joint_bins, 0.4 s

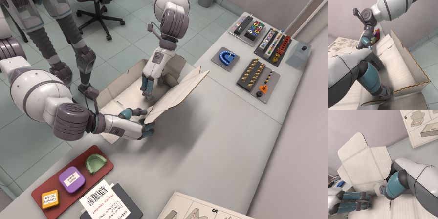R joints 35 15 4 87 65 -68 20, 764 -182 894, -1 88 -47, 99 -4 -11, 8, tips 22 48 150, 30 75 152, 6 77 153. L joints 65 27 -59 93 64 -60 -36, 707 -54 875, 22 -1 -98, -12 99 -3, 70, tips 21 -13 153, 30 -103 155, 6 -103 154. Torso joints 517. Base. Camera 926 -480 1498, -18 50 -85, 80 58 18

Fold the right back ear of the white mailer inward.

129 134 130 125 140 118 118 27 128 127 128 128 130 128 128 130 128 128 128 128 128 128 128 128 145 128 128 128 128 128 128 128 128 128 128 128 128 128
